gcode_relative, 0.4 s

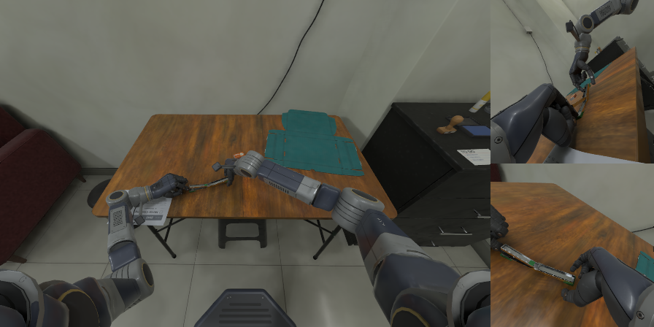R 571 77 30, -7 26 -96, 97 26 0, 24, tips 15 20 125, 15 74 126, 6 43 74, -10 40 65, -22 39 59. L 529 239 14, 36 -61 -71, -35 61 -71, 0, tips 21 -44 80, 17 -48 125, 6 -44 74, -10 -40 67, -22 -39 60. Base. Head 0 48. Camera 111 1 640, 67 0 -74, 0 -100 0

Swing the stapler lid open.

T1 G91 G1 X-0.5 Y-0.1 Z20.8 A0.0 B0.0 C0.0 S23.7
T2 G91 G1 X-1.0 Y4.5 Z11.0
T2 M100 (index) -0.2 -1.2 0.4
